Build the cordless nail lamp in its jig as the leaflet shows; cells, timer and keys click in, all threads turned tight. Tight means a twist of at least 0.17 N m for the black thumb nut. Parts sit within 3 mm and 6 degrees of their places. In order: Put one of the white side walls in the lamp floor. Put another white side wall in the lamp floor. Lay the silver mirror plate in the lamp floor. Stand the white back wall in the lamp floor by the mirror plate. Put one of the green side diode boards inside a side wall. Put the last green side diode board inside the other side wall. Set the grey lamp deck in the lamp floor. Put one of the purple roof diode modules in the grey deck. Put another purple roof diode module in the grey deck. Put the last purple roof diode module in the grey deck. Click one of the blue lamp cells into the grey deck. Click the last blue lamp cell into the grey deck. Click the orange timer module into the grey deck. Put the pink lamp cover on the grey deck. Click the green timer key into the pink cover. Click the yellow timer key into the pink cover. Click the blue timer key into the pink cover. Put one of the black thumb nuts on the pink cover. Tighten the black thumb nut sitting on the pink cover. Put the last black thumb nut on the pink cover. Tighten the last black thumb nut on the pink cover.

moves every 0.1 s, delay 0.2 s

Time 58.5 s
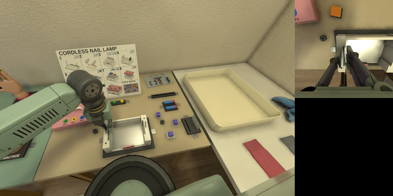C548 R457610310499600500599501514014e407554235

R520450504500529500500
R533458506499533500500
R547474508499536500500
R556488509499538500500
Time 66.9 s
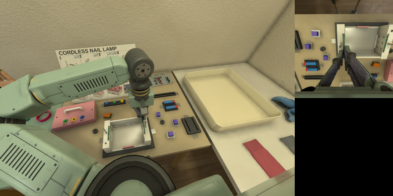C548 R495603317501600495401500484003e414552282

R501502506
R499502504501500500500
R500502501503500501500
R500503499505500501500
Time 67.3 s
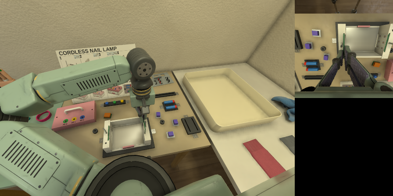C548 R496603318500600494401499484003e414552284

R500504499505500501500
hold
hold
hold
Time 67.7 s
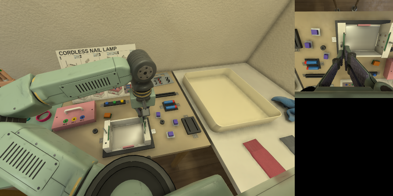C548 R496603317499600500401499484003e414551282

R499499500
R499495499
R499495499
hold
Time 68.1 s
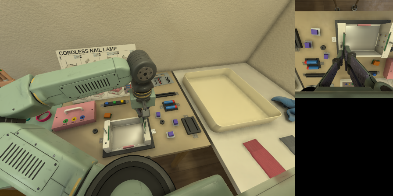C548 R496603317499600500401499484003e414551281

hold
hold
hold
R500501499497500499500
R499502499494500498500
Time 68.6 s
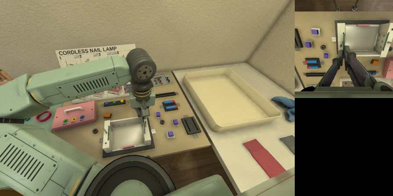C548 R496602317499600500401499484003e414551281

R499504499
R500504499498500500500
R502503500
R504502501
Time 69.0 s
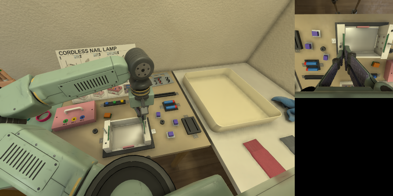C548 R495603317501600495401500484003e414552282

R503502504
R501501506
R500502505502500500500
R500502501504500500500
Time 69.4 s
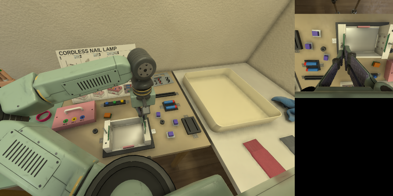C548 R496603318500600494401499484003e415552284

R500503499505500500500
R500504498505500500500
hold
hold
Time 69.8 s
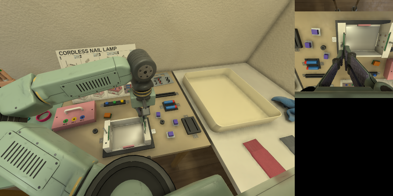C548 R496603317499600500401499484003e414552282

hold
R500499500
R499495500
R499494499
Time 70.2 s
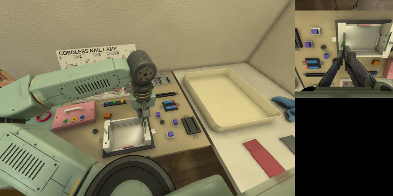C548 R496603317499600500401500484003e414552282

hold
hold
hold
hold
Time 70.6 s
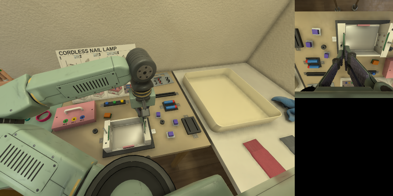C548 R496601317500600500401500484003e414551281

R498502499496500500500
R497503498493500499500
R498504499
R500504500
R502503500
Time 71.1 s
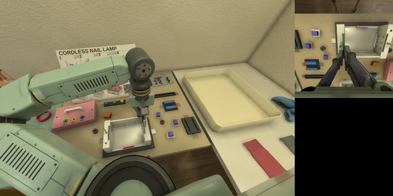C548 R495602316500600494401500484003e414552282

R504502501
R503502504
R501502506
R500502504501500500500
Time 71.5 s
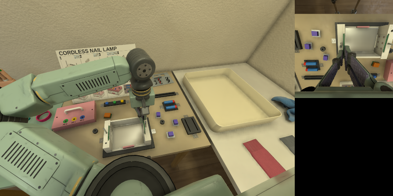C548 R496603317500600494401499484003e414552284

R500502501503500501500
R500503499505500501500e498496493
R499504498505500500500
hold
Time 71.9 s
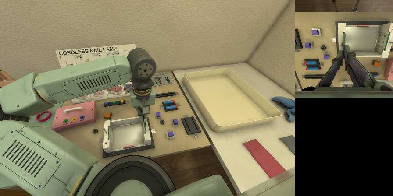C548 R496603318499600497401499484003e414551283

hold
hold
R500499500500499501500
R500495500
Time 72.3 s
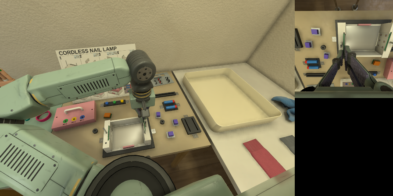C548 R496603317500600500401500484003e414551281

R500495499
hold
hold
hold
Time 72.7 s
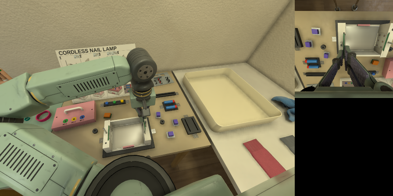C548 R496601317499600500401499483003e414550281

hold
R499501499497501499500
R498502498494501499500
R498504499494500499500
R499504499
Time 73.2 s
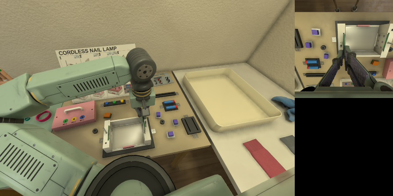C548 R496602317500600496401499484003e414551282

R502503500
R504502501
R503502504
R500502506
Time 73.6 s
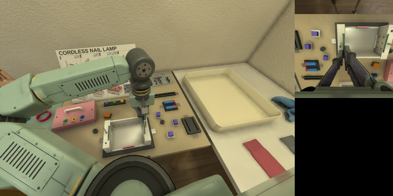C548 R496603317500600494401499484003e414551283

R499502504502500500500
R500502501504500501500
R500503498505500501500
R500504498505500501500
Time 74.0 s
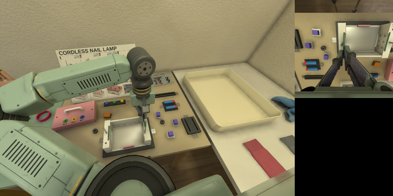C548 R496603318500600495401499484003e415551284

hold
hold
hold
R499499500
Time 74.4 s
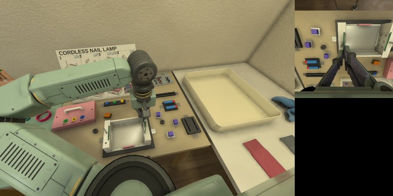C548 R496603317499600500401499484003e414551282

R499495499
R499493499
R500492498
R501495496
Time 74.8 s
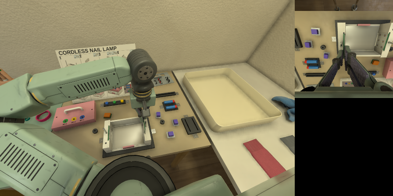C548 R496601317499600500401499484003e414550281

R501498493
R501500494
hold
hold
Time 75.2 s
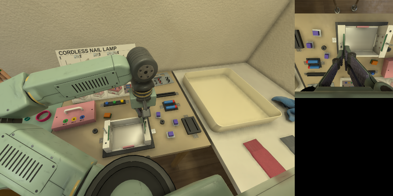C548 R496600315499600500401499484003e414550281

hold
hold
R499501502494500498500
R499502504488500497500
R498503505485500497500
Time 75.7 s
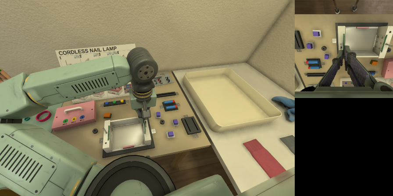C548 R496600315500600498401499484003e414550281

R498503505487501498500
R499503503
R500503501498500500500
R500504499
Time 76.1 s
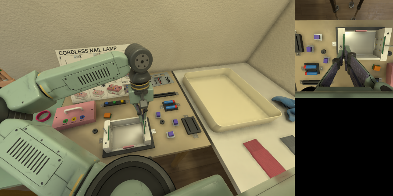C548 R496601317503598480401500485003e415553286

R500504500
R502503501
R503501502
R502500505e502496503
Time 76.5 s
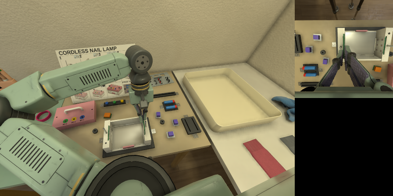C548 R496603317503598480401499484003e415554286

R500500507
R500500505502500500500
R501501501504500500500
R501501499506500500500
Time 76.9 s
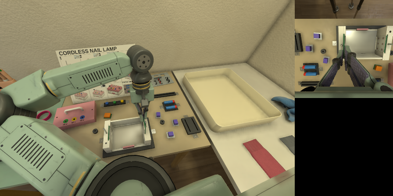C548 R496603319502598480401499484003e416553288

R500501498506500500500
R500501498505500500500
R500501499504500501500
R500501499
